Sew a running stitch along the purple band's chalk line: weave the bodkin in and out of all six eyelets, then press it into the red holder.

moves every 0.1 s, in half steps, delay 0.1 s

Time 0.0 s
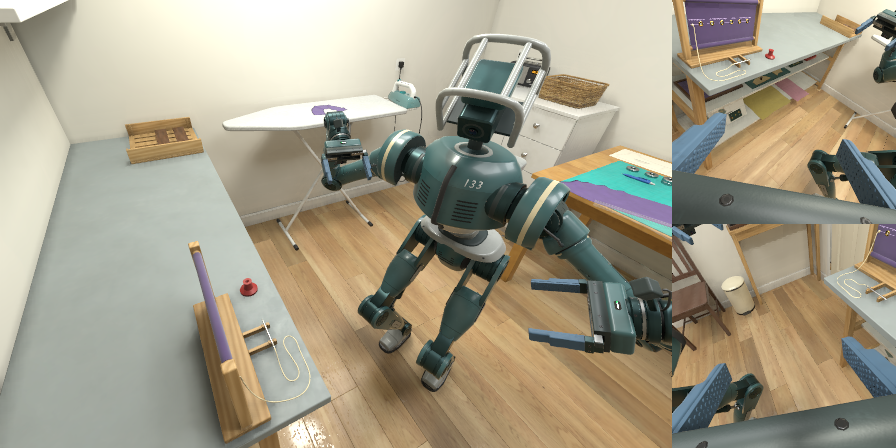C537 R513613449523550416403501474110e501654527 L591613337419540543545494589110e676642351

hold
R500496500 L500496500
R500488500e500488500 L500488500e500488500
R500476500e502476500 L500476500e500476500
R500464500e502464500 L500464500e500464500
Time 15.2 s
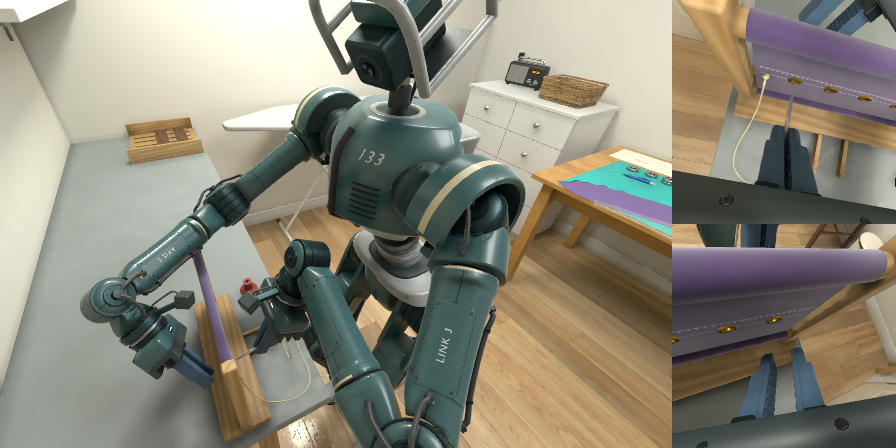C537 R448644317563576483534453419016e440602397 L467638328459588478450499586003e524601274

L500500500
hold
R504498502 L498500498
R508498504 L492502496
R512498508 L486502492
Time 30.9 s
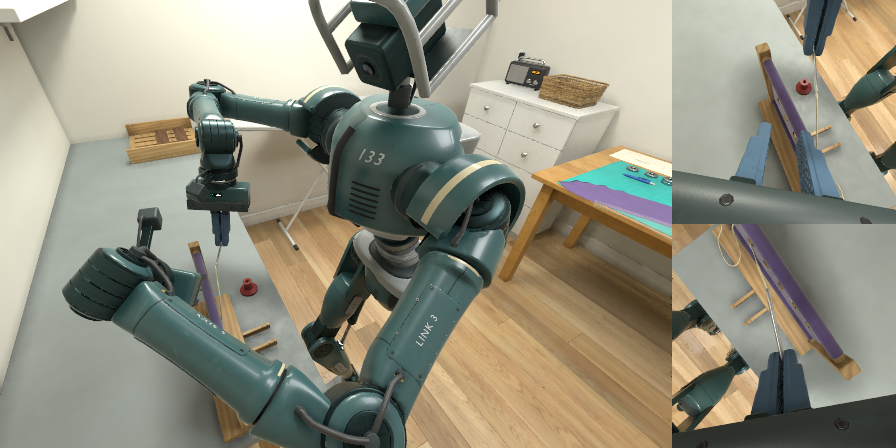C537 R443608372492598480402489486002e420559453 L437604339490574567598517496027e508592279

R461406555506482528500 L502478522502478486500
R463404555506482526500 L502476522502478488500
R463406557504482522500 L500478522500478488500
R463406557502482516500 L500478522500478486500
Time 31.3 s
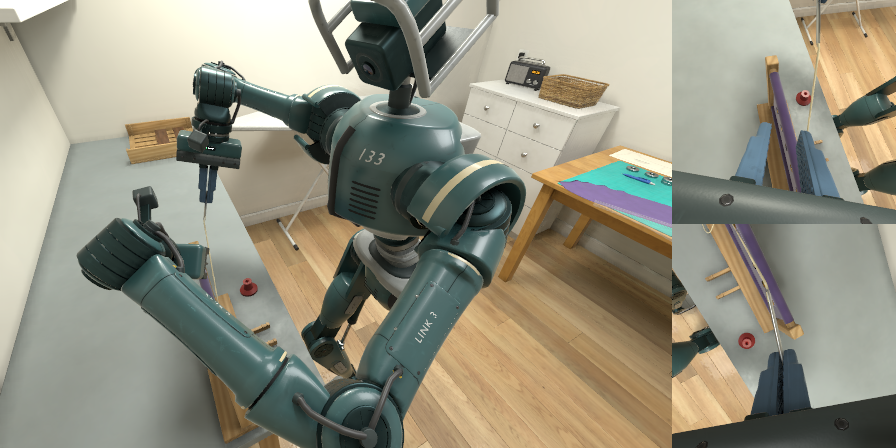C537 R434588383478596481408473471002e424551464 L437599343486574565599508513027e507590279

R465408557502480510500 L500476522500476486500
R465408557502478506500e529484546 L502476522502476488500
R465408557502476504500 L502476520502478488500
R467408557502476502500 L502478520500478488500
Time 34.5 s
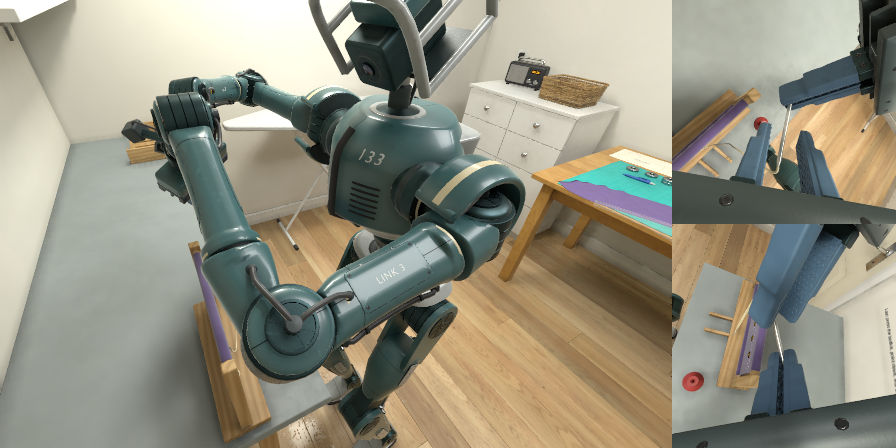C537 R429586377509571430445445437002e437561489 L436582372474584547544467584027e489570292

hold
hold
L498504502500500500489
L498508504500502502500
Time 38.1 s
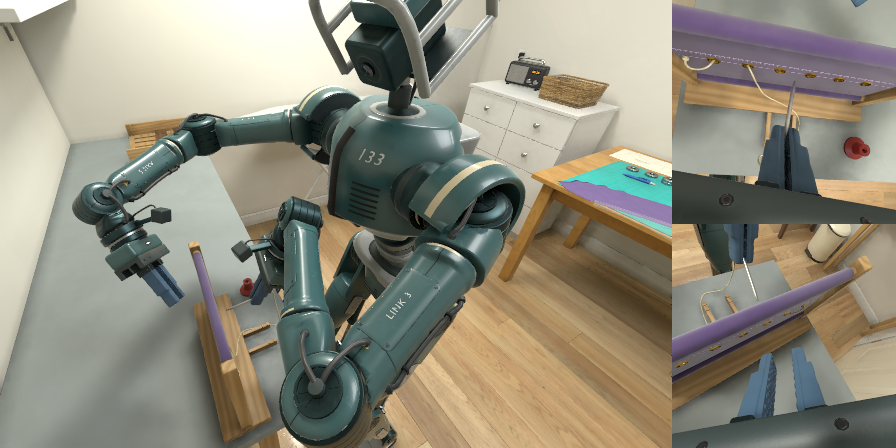C537 R430623341558575468516451414017e418575432 L461631349456589484458495591003e500588284

R524578472504470502500 L494536492494486500500e484486510
R526568478502480500500 L494518496496492500500e488486504
R526562484500488500500 L498508498
R522546490500494502500
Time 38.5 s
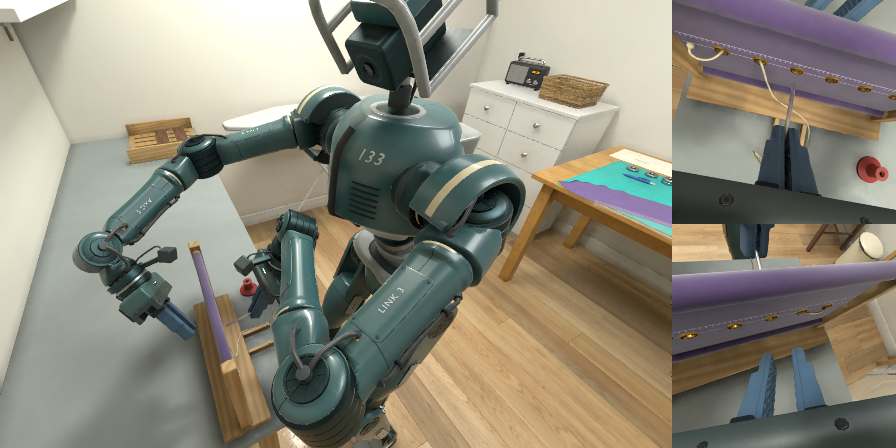C537 R435639335563575481532452418017e422582417 L460638347458588477449498586003e498588286

R518530494
R508514496
R502506498
hold
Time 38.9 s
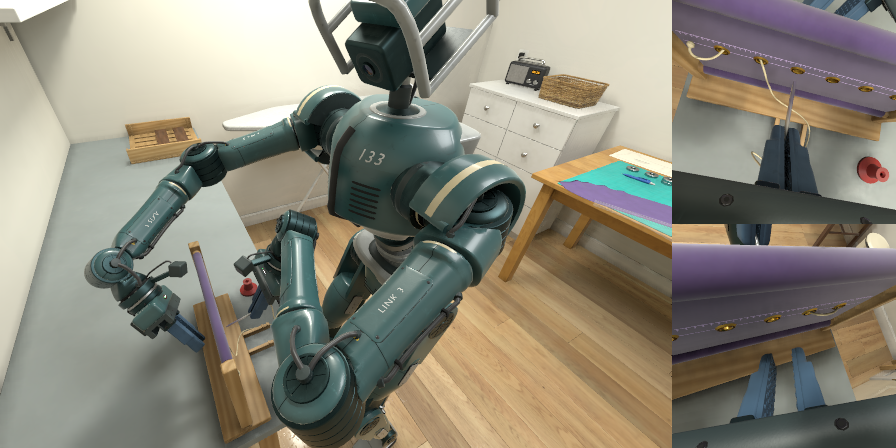C537 R438644334563576483534453419017e424586414 L460638347458588477449498586003e498588286

hold
R504498502500500500497 L496500498
R508496506 L490500496
R512496508 L484502492
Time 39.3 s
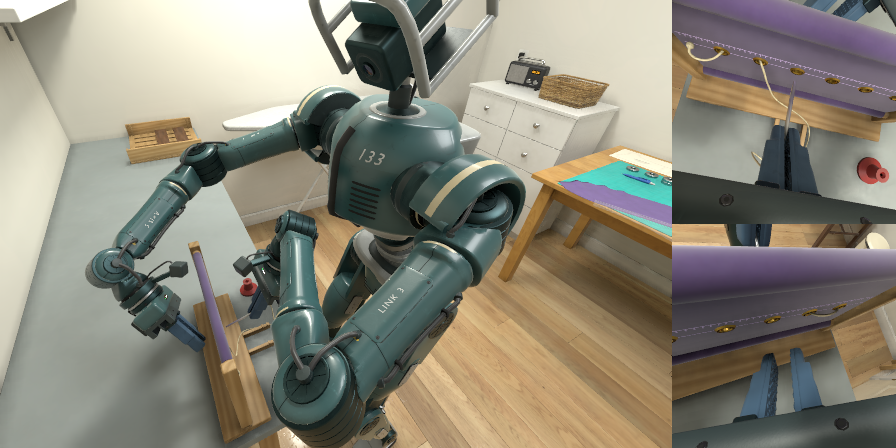C537 R439644334563576483534453419014e424586414 L459638347458588477449498586003e498588286

R516496510 L480504488
R516496510 L476506486
R514496508 L472506484
R508498506 L470506483
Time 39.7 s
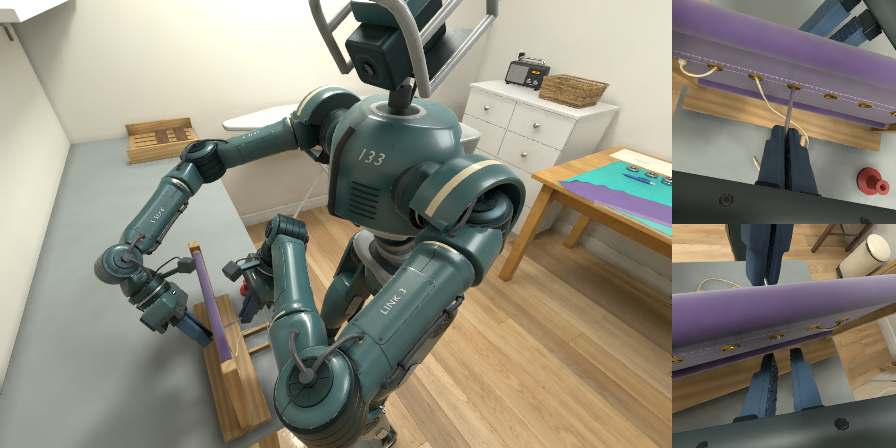C537 R442643336563576482534453419014e423585417 L455639344458588477449498586003e499587285

L470506483
R502500500 L474506486
L480504488
hold
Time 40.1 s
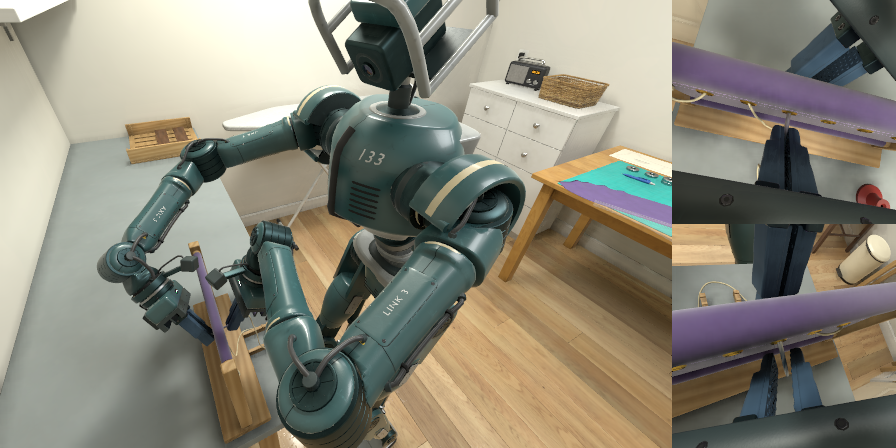C537 R443643337563576483534453419014e423585418 L449640341458588477449498586003e500587284

hold
L500500500
R500500500500500500486
hold
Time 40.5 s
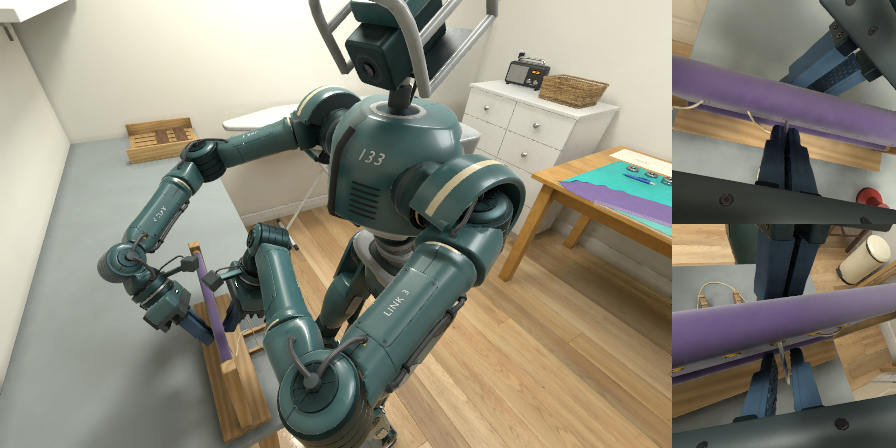C537 R443643337563576483534453419013e423585418 L448640340458588477449498586003e500587283

hold
hold
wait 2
L500500500500500500515
hold
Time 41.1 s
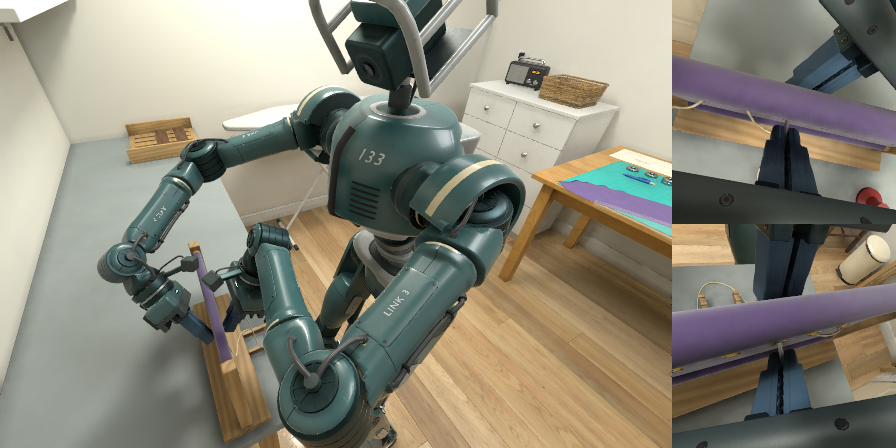C537 R443643336563576483534453419002e423585418 L448640340458588477449498586003e500587283

hold
hold
R496500498500502500500 L502496500
R488500496500506502500 L506490502
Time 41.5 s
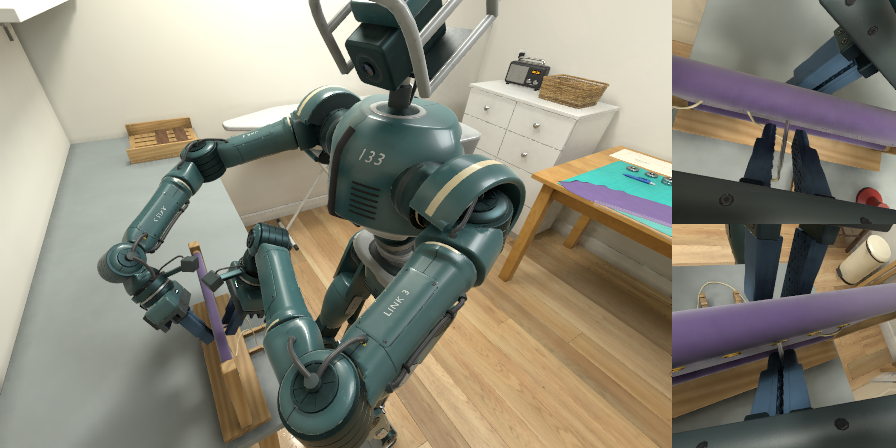C537 R443643337563576483534453419002e423585418 L448640340458588477449498586018e500587283

R472502492500512506500 L510478506500502500500
R452504487498518510500 L514462508502506500500
R440500487498524512500 L514450508502512500509
R434492489498530514500 L510442508504520502500
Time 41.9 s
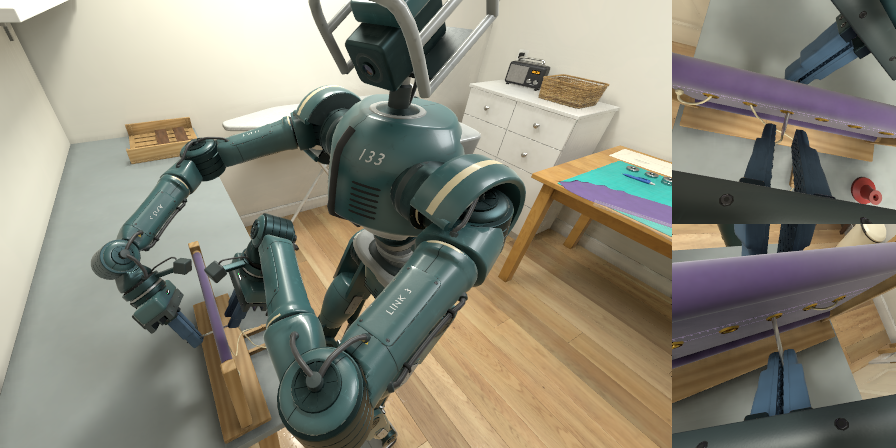C537 R435644334557579476528454416002e422585419 L450634341457588479452497588018e500585283

R440480497496534514500 L504440508506530502500e520462474
R456464505494536510500 L500440506506536502500e527460468
R472448510494538506500 L498442504506538504500e533464467
R486438514494538504500 L500442504508540504500
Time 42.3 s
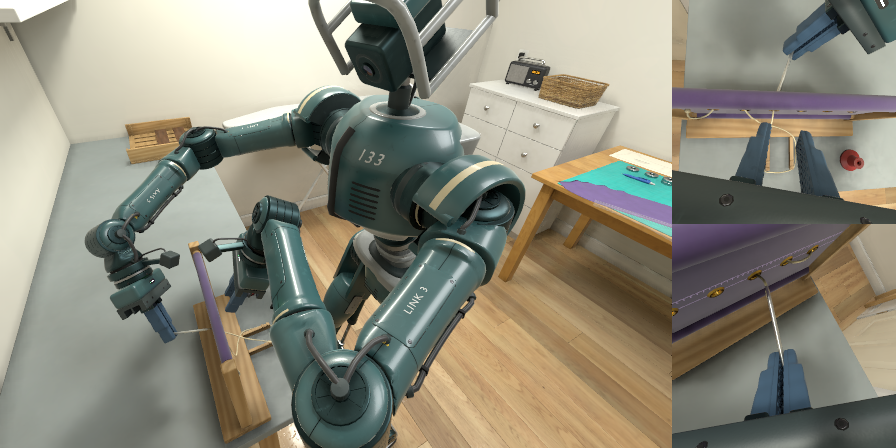C537 R424638334542582461510453412002e420581426 L451621343453588493473493596027e504577278

R494432516492538504500e491452566 L496442502508540502500
R494430516492540504500e495450564 L492440500506540502500
R494432518492538502500e497448556 L484440498506538504500
R494432518494538502500e503450552 L476442494508538504500
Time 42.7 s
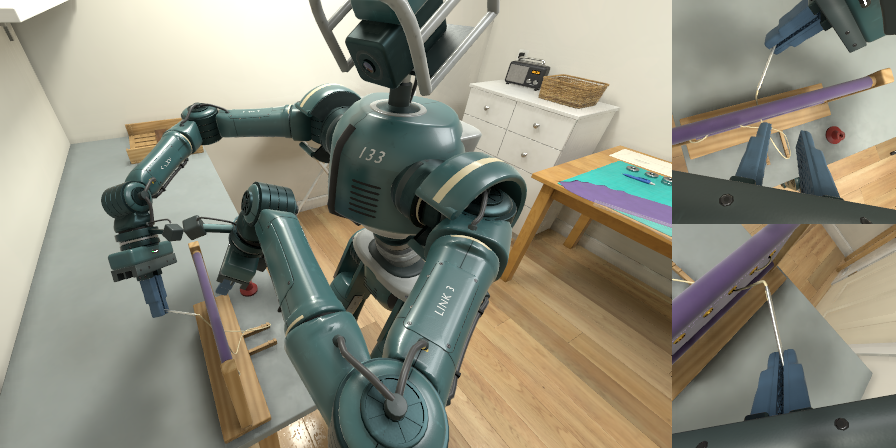C537 R423624338526581447487449415002e418571439 L450609343452587511502488599027e511571272

R494430518494540502500 L466440491508540502500
R494430518492538502500 L462438489506540502500
R492430520492540502500 L460438489506540504500
R492432520494540502500 L462442489508540504500
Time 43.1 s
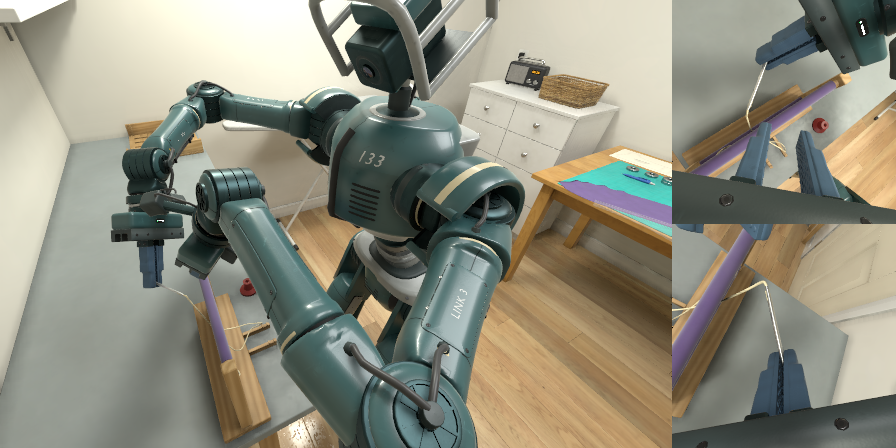C537 R421609342507578438465444425002e419561450 L443596341457585530530483594027e515568270

R492430518494540504500 L462440487508540504500
R492430520492538504500 L462440487506538504500
R492430520492538502500 L462440487506538504500
R492430522492540502500 L462440487506540504500
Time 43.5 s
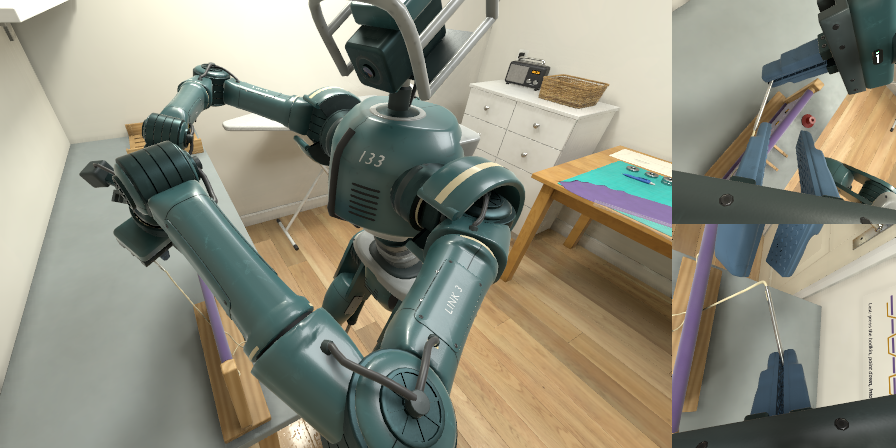C537 R420594346487575435447439441002e422552456 L435583339466582546556478580027e511566272

R494438520494536502500e512460510 L464444489506538502500
R496444518494532502500 L464450491506536502500
R496458514496524502500 L468466499504530504500
R498476508498514502500 L476490508504522502500
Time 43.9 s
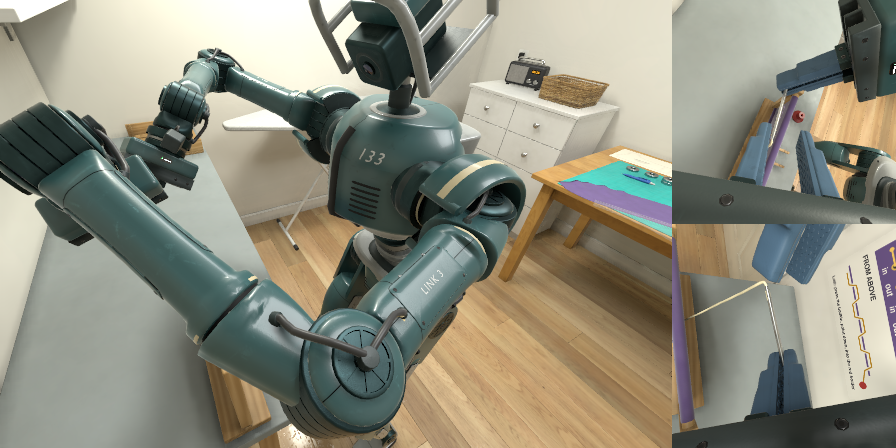C537 R418582350469571437435436459002e424544459 L428572336480579558576476560027e502562278

R500488502500506500500 L482510516502512502500
R500496500500502500500 L486524522
L492526522
L496520516500500500500
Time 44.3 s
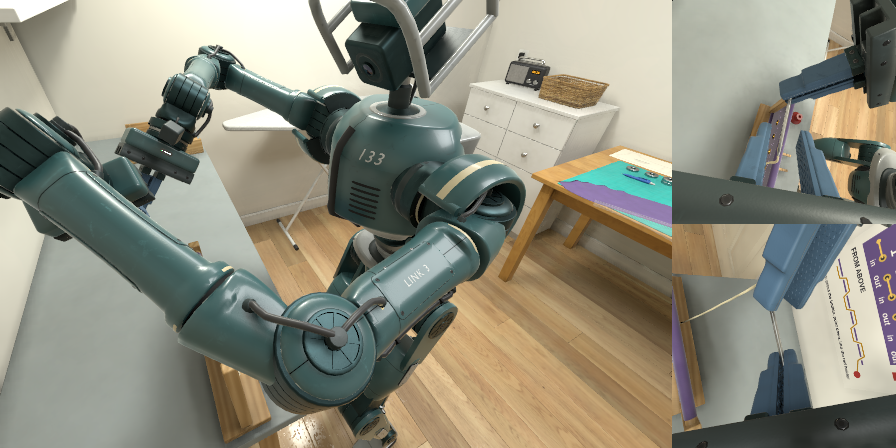C537 R418579351466571438434435462002e425542459 L424574340484578560581476554027e497563283

L498510508
hold
L500502500
hold
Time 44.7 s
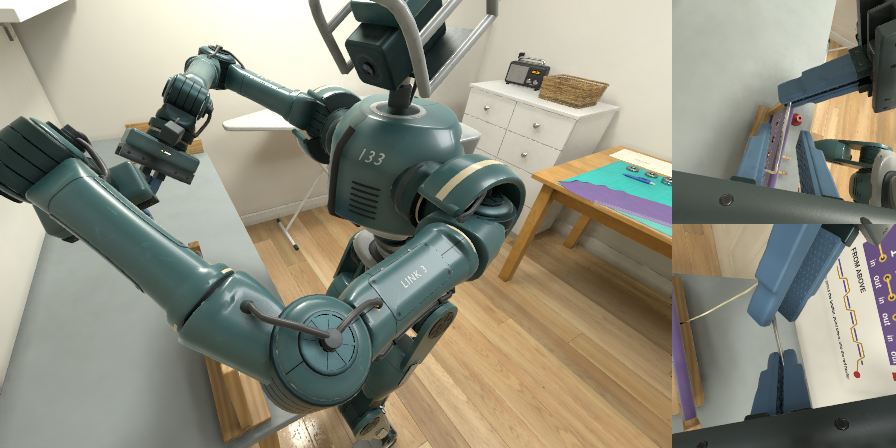C537 R418579351466571438434435462002e425542459 L424576342484578560581476554027e497564283

hold
L498504504500500500489
L498508506500502502500
L498510506
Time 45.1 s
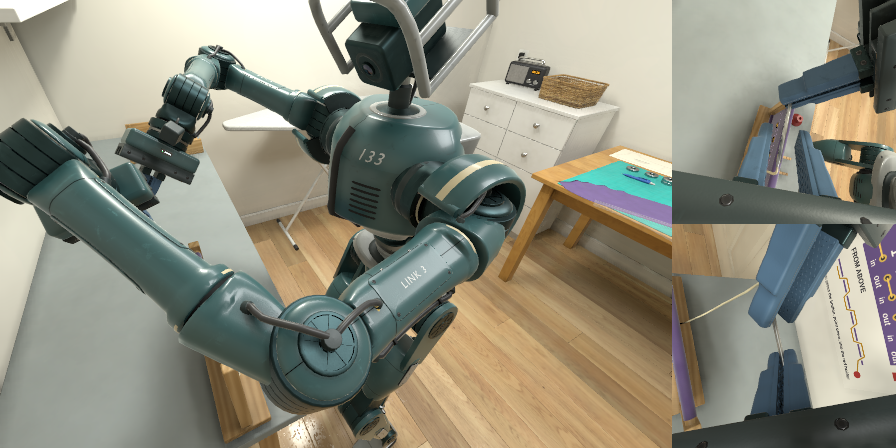C537 R418579351466571438434435462002e425542459 L423577342484578560581476554020e496564284

L498508504
L498504504
L500502502
hold
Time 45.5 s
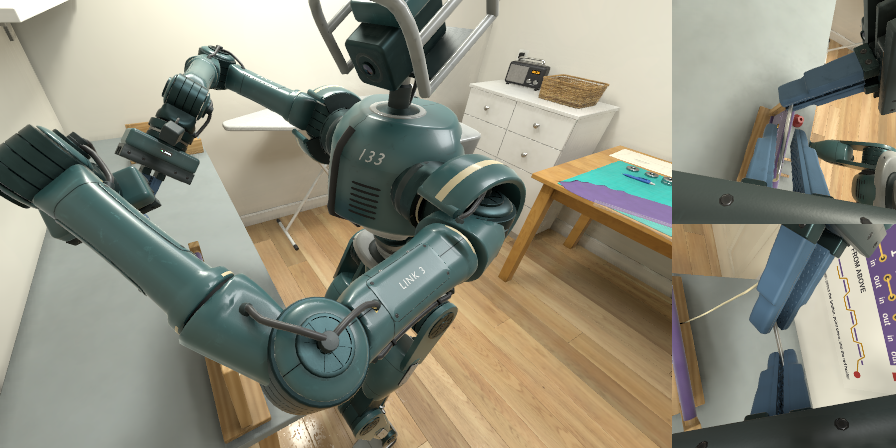C537 R418579351466571438434435462002e425542459 L423578343484578560582476553016e496565284

L500500500502500502485
hold
L500500500500500500500
hold
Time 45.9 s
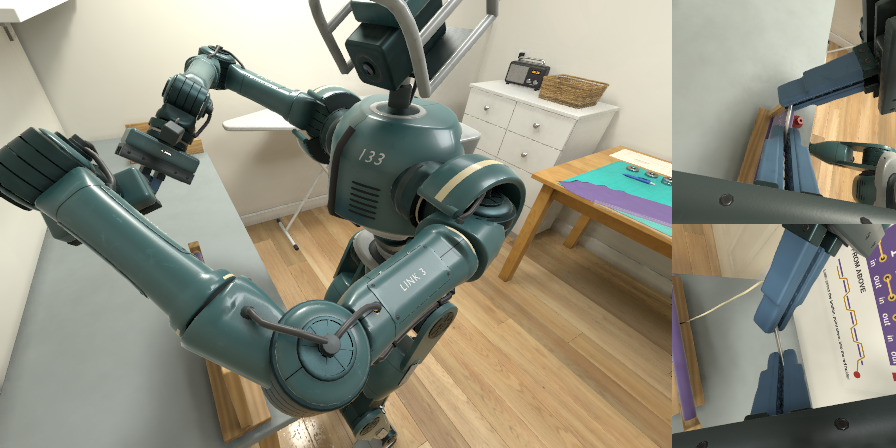C537 R418579351466571438434435462002e425542459 L423578343483577561582477553004e496566283

R500500500500502500514
hold
R500500500
hold
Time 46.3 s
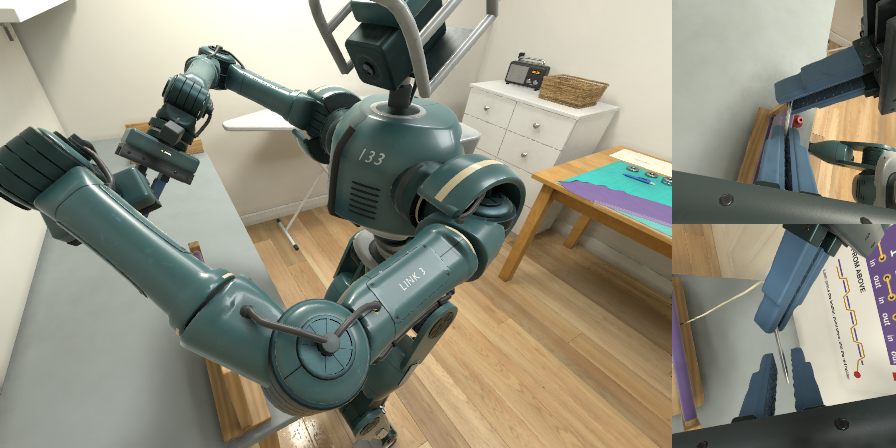C537 R418579351466571438434435462016e425543459 L423578343483578561582476553003e496566284

R500500502
R500496506
R502492510 L500500500500502500500
R504484522 L500506498500506504500
R507476532 L500514498500512508500
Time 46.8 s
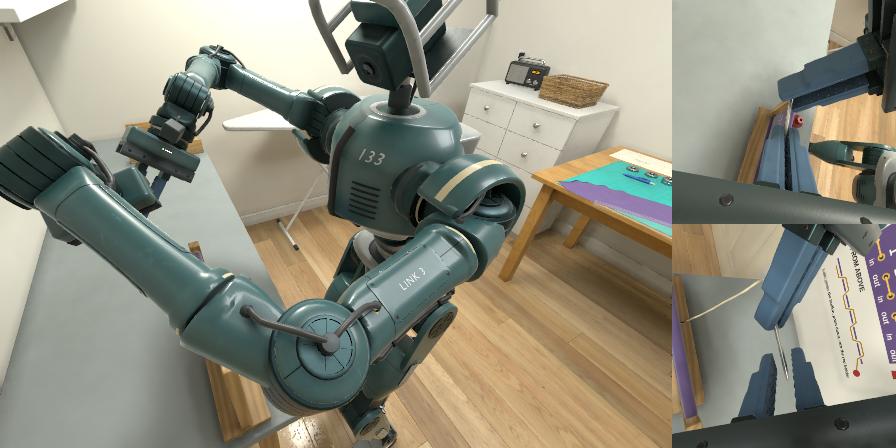C537 R418579352465571438434435463016e425542460 L423578343483578561582477552003e496566284

R509476536500504498500 L498526496500518512500
R513482534498508496500 L498534496500526516500
R516496526498516492500 L498540494500530520500
R522512516496524490500 L498544494500532522500
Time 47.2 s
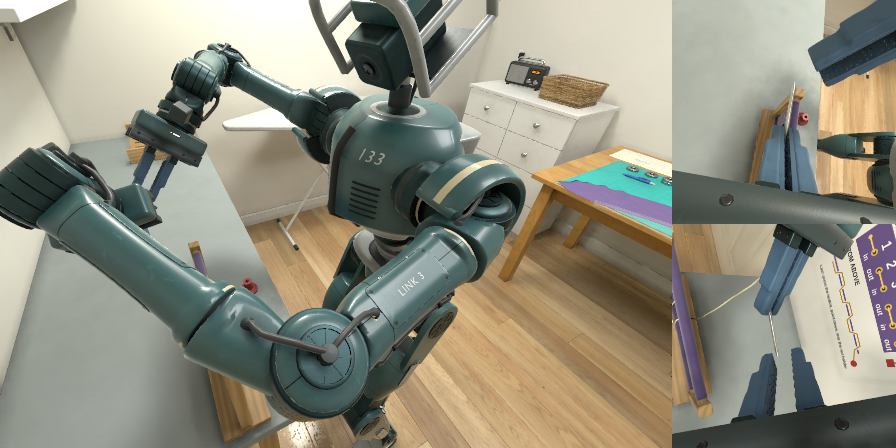C537 R420574359465571439432436465016e428542466 L423583342485576563590484541003e496569283

R524526506496530488500 L498544492498534522500
R526534502494534484500e496486474 L498544492498534520500
R526538502494536484500 L498544494500534520500
R528536502494536484500 L498544494500534522500
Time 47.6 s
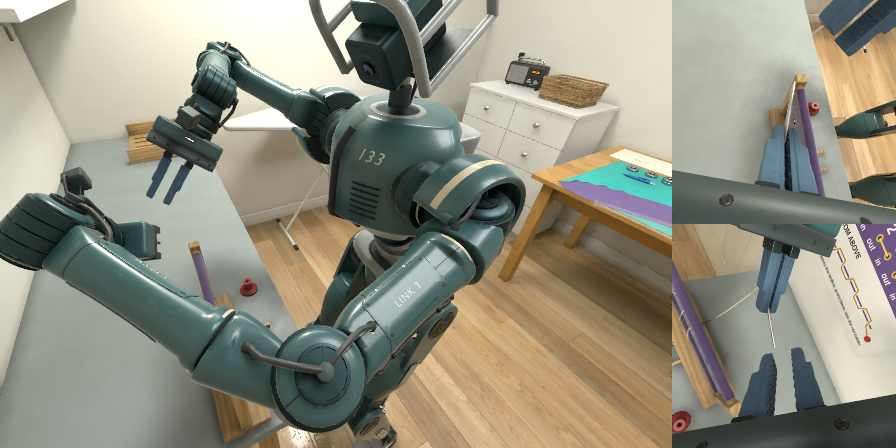C537 R425579361459572444421441482016e427540464 L423592341489575566598499518003e497576284

R528538502494536484500 L498544494498534522500
R528538500494538482500 L498544494498534522500
R528538502494538482500 L500544492500532522500
R530538501494536484500 L500546492500532522500
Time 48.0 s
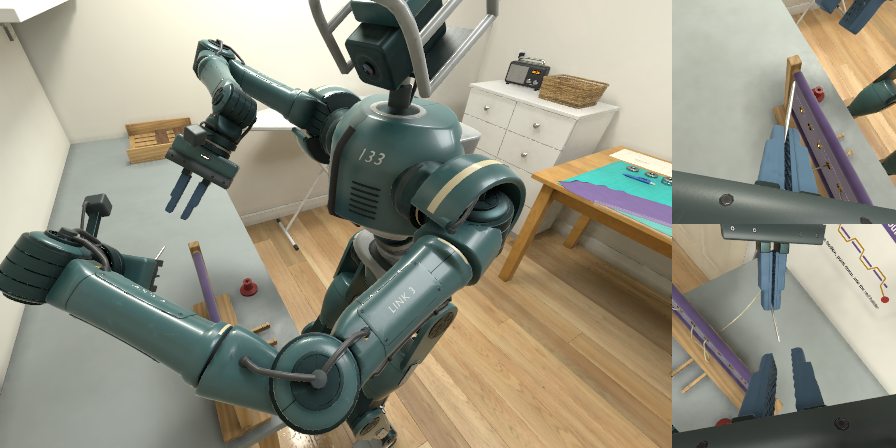C537 R431586361453575453413451507016e425539456 L422602340495574568599514492003e496581286

R530536501494536484500e495494450 L498544492498534520500
R528538502494536484500 L498544494498534520500
R528538502494536484500 L498544492500534522500
R530540499494536484500 L498546492500534522500
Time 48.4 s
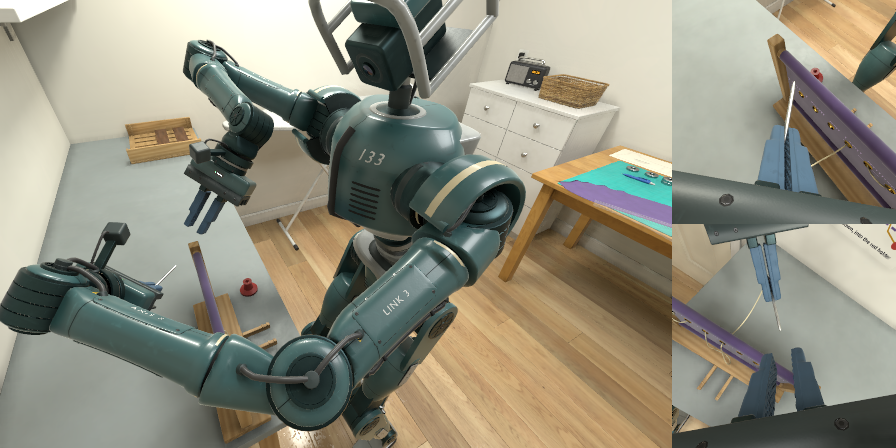C537 R437594362451578462414462533016e424538445 L422611338501573568591529469003e495585289

R530544497494536484500 L498544492498534522500
R530554497494536484500 L500544492498534522500
R528570492494534484500e495530438 L502546494500534522500
R528586488494532484500 L504550498500534522500
